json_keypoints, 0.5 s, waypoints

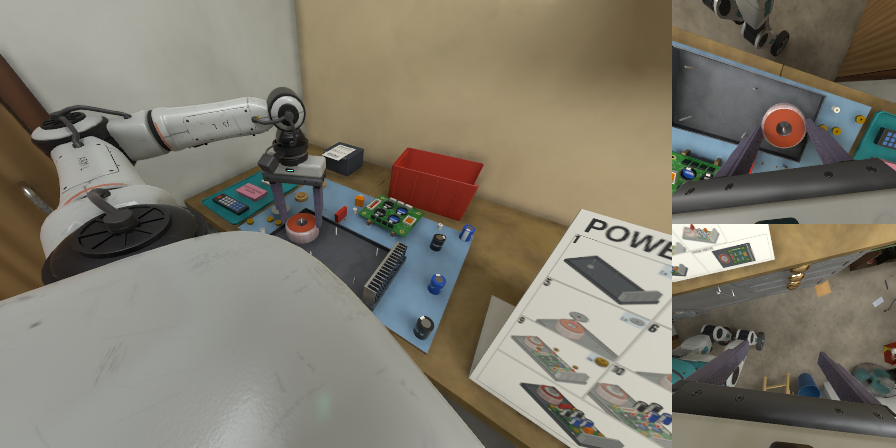R 275 -416 216, 0 0 -100, 0 -100 0, 128. L 273 483 67, 0 0 -100, -73 68 0, 80. Base. Head 58 42. Camera 115 70 440, 40 63 -67, 84 -54 0
{"right": {"points": [274.9, -416.4, 336.3, 274.8, -342.3, 216.4, 275.1, -490.3, 216.2]}, "left": {"points": [272.6, 483.1, 186.8, 236.3, 517.2, 66.6, 309.8, 448.8, 67.0]}, "base": [0.0, 0.0, 0.000], "head": [1.004, 0.733]}

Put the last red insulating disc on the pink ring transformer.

{"right": {"points": [275.1, -416.1, 336.4, 275.0, -342.0, 216.5, 275.2, -490.0, 216.4]}, "left": {"points": [272.9, 490.5, 204.8, 238.2, 522.9, 84.7, 307.7, 457.6, 84.9]}, "head": [1.002, 0.733]}
